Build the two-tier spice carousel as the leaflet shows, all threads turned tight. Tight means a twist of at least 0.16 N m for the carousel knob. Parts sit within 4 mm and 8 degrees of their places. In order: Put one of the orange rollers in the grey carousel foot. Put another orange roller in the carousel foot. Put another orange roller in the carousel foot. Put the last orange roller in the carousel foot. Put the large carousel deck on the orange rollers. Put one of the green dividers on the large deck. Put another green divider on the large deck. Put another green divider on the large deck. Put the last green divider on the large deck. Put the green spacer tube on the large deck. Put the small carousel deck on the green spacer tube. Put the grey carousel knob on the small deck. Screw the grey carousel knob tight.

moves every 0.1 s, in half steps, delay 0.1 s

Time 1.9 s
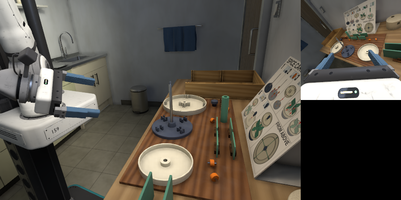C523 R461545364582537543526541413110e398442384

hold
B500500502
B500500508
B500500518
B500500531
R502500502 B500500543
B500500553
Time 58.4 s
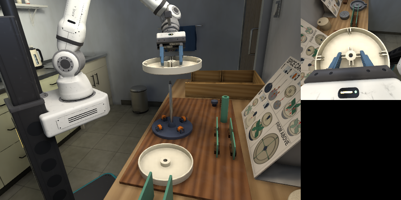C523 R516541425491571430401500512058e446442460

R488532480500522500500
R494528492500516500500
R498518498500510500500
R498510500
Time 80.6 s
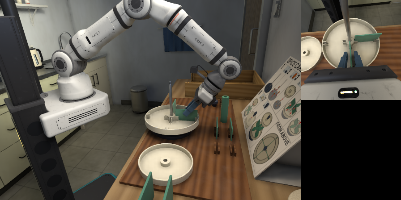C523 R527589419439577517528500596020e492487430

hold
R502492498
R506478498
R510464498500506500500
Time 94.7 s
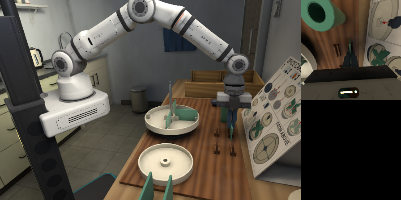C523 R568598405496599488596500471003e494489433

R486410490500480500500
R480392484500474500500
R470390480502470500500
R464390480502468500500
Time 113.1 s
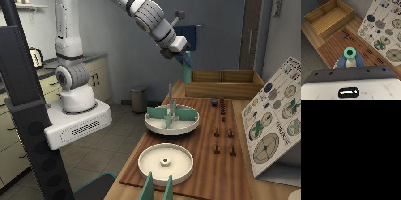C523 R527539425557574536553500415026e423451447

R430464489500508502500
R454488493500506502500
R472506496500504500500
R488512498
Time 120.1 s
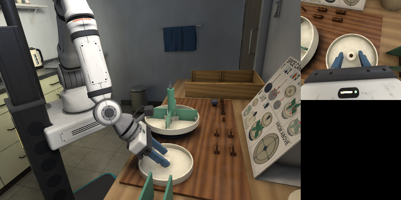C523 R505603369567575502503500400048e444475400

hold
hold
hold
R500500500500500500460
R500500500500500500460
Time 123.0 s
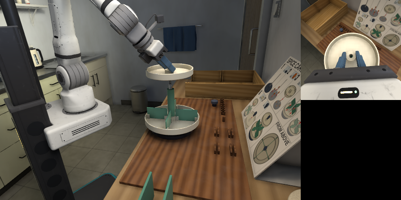C523 R515545422559575530545500411029e417450450

R502522510
R502514502500496500500
R500506502
hold
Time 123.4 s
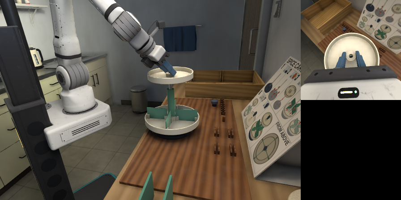C523 R516548424558574533549500413029e419450448

hold
R500500500
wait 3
R500506498
R500512498
R500516498
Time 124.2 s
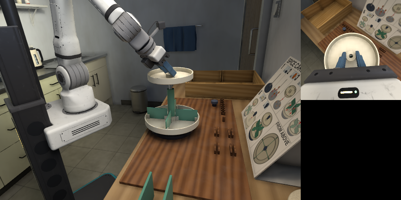C523 R516550423558575533549500413029e420451448

R500516500
R498520500
R498526500
R500528500
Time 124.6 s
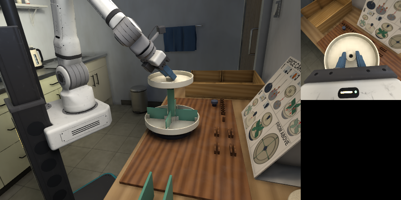C523 R516553423558575533549500413029e422451447

R500528500
R500524500
R500518500
R500508500
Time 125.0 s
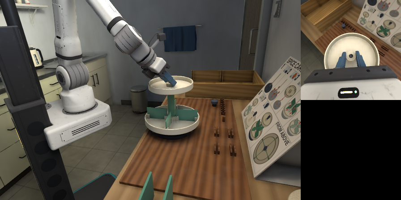C523 R515559423558575533549500413029e426452444

hold
hold
R500502500500500500521
hold
hold
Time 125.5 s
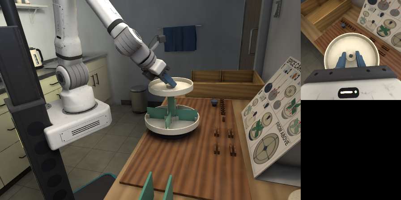C523 R515559423559574532549500413029e426452444

hold
hold
hold
R496492498
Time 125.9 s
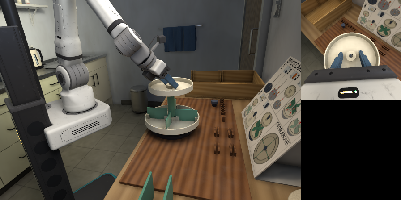C523 R515560423558574532548500413050e426452444

R490480496
R484464498498494500500
R480454506494484500500
R484456526488474500500
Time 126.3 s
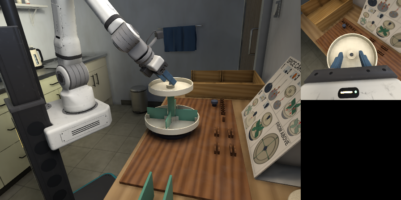C523 R513555423558575533551499414050e423451445

R493468548486468500500
R505482564484464500500
R517492568484462500500
R525496566484462500500
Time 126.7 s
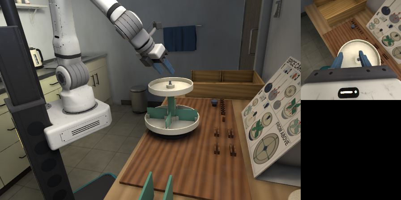C523 R513549434548579538571490430050e418450451

R531500562484464500500
R533504560484464500500
R537506557486462500500
R539510555486462502500
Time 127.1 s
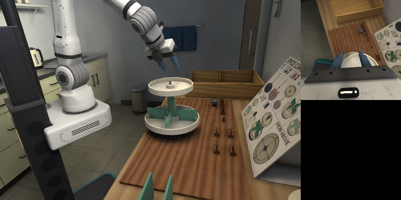C523 R520550447538583540586483452050e423451451

R541512551484462500500
R541514549484464500500
R541516545484464500500
R545520541484464500500
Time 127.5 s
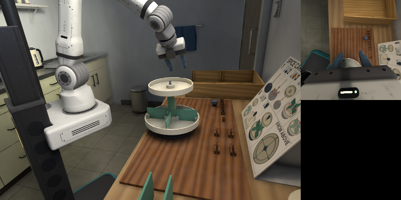C523 R528553457527588539596480478050e434453451

R547522539484462500500
R548522537486462500500
R548524535486464500500
R548526533484464498500
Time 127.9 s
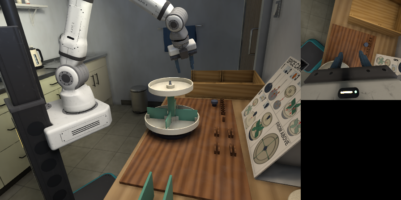C523 R538557464518592535598479506050e446457452

R548528531484464498500
R550530525484462500500
R552534523484462500500
R552538521484464500500
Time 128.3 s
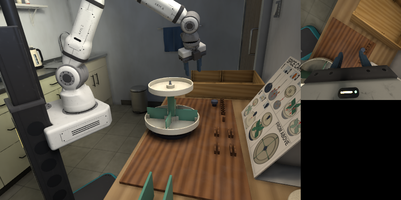C523 R546563469510595529593481530050e456462454

R552540517484464500500
R552542513484464500500
R554546511484464498500
R552548509484462498500
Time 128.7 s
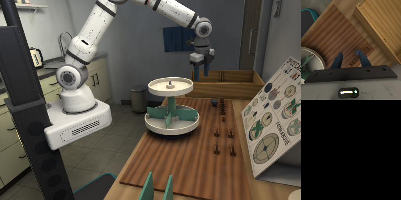C523 R558572473504598519581486558050e472473459

R550552503484462500500
R548558499484464500500
R546562497484464500500
R540560493486466498500
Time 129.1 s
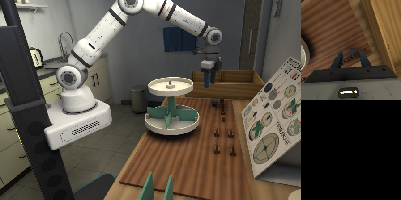C523 R568584473500600508563494578050e484485462

R530552490488472498500
R518540492490480498500
R510528496494486500500
R504516498496490500500
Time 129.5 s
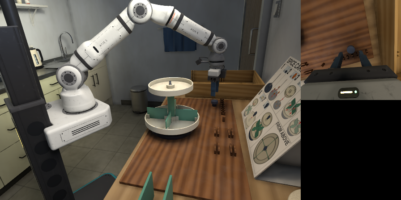C523 R572592472500600501549499587050e489492463

R502508498
R500504500
R500502500
hold
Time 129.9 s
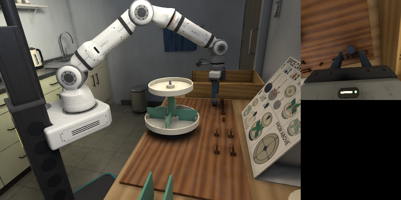C523 R573594471500600500547500588050e490493464

hold
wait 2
R498516500
R498532500
R498544500
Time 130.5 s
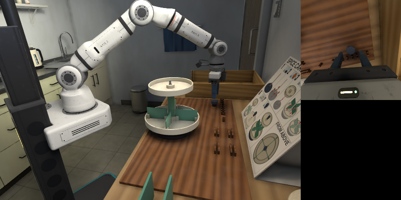C523 R572596471500600500547500588050e490493464

R500542500
R498534500
R500522500
R500510500
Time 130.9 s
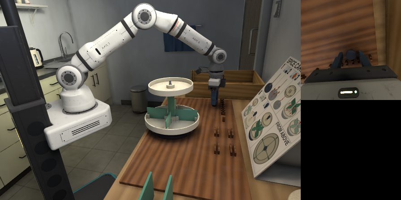C523 R572604471500600500548500588050e493497464

hold
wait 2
R500498500500498500460
R500498500500498500460
R500500500500500500460
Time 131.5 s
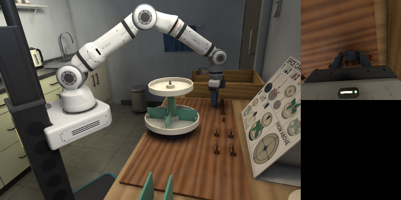C523 R572604471500600500547500588050e493497464

R500500500500500500460
R500500500500500500461
hold
hold
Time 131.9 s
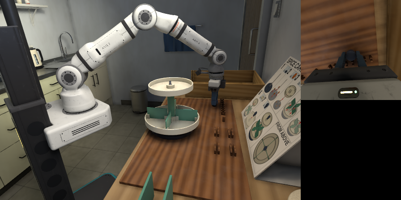C523 R572604471500600500547500588032e493497464

hold
R500492500
R498476500
R496450496500498500500
R490420492500494500500
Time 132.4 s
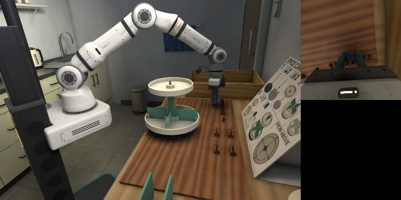C523 R572600471500600500547500589032e491495464

R480398484500490500500
R468388476500488500500
R458390465500486500500
R451396459500486500500
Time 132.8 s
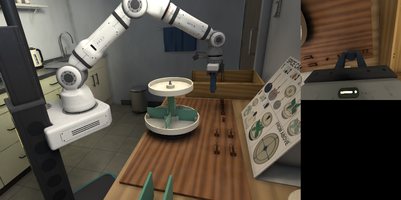C523 R567579467500600500539500592032e481482461

R445404453500484502500
R439410449500484502500
R433418443500484502500
R427424439500484500500
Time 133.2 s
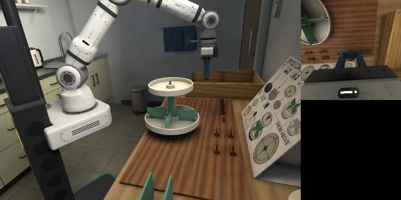C523 R555560457500600501529499596032e467469456

R421432435498484500500
R417440433498484502500
R415450429500484502500
R413458427500484502500
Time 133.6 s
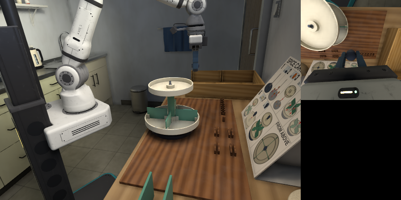C523 R539548443500600500518500598032e450459452

R411470425500486500500
R409480425498486500500
R417494429498486502500
R431510441500486502500
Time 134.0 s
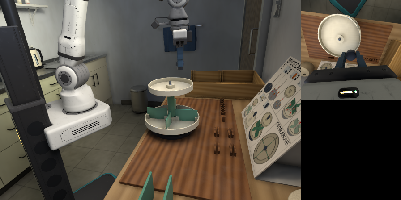C523 R521543428501600500508500600032e435454450

R453522461500490502500
R474528478500494500500
R490522490498496500500
R498516496
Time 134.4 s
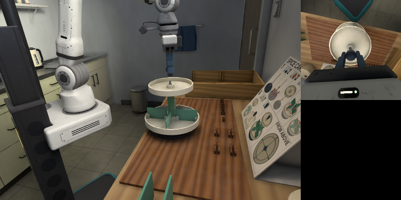C523 R514548423500600500502500600032e432453449

R500506500
hold
hold
R500500500
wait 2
R500508500500500502500
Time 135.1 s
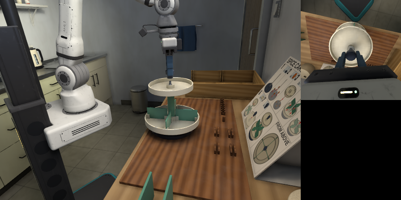C523 R514549423500600500502500600032e432453449

R500514500
R500520500
R500518500
R500518500
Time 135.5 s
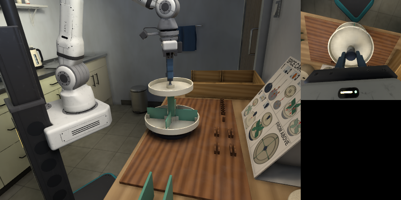C523 R514552423499600500502500600032e434453448

R500514500
R500508500
hold
hold
R500506500500544500500
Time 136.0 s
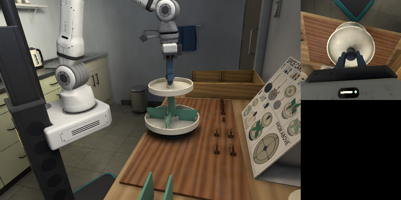C523 R514554423499600500502500600032e435453448

R500506500500588500500
R500506500500614500500
R500506500500616500500
R500506500498616502500
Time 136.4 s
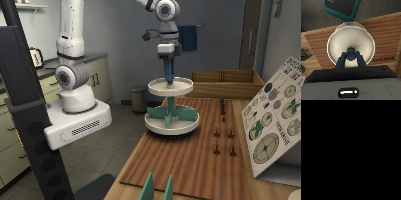C523 R514554423500600500548500588032e435454448

R500506500498616502500
R500506500498618500500
R500506500498618502500
R500506500498616502500
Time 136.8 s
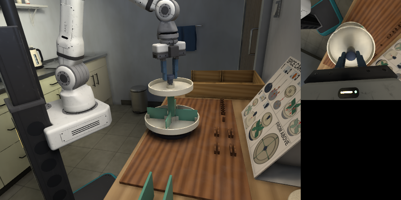C523 R514554423500600500599500517032e435454448

R500506500498616502500
R500506500498616502500
R500506500500618502500
R500506500500618502500
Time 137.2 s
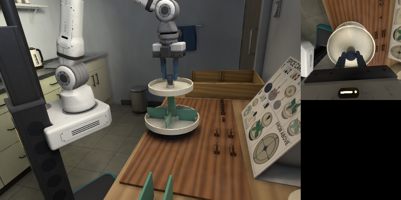C523 R514554423500600500581500442032e435453448

R500506500500618502500
R500506500500616502500
R500506500500610502500
R500506500500572502500
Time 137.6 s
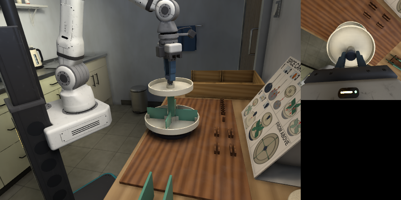C523 R514554423500600500514500401032e435454448

R500506500500532502500
hold
hold
R500506500500500502510
